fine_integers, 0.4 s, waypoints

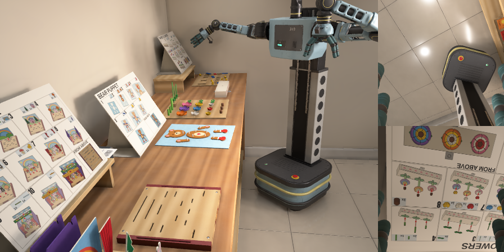R 175 -840 1054, 66 -52 -55, 59 80 -6, 112, tips 19 -66 131, 19 66 131, -19 66 131, -19 -66 131. L 342 354 1087, 0 0 -100, 24 -97 0, 112, tips 19 66 131, 19 -66 131, -19 -66 131, -19 66 131. Base. Camera 1678 1171 1343, -53 -76 -37, -80 59 -7
17497,-83975,105423,6457,20821,-4275,11170,1854,-6603,13140,1857,6612,13126,-1857,6596,13085,-1857,-6576,13107,34157,35441,108654,31165,3876,70,11170,1855,6610,13105,1857,-6606,13105,-1857,-6606,13105,-1857,6611,13103,0,0,0

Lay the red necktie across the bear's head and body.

17393,-89645,104872,7772,17597,-5718,11170,1858,-6620,13133,1857,6633,13118,-1857,6618,13077,-1857,-6604,13096,34158,35436,108647,31174,3877,68,11170,1855,6610,13104,1857,-6606,13105,-1857,-6606,13105,-1857,6614,13101,-2,-3,0
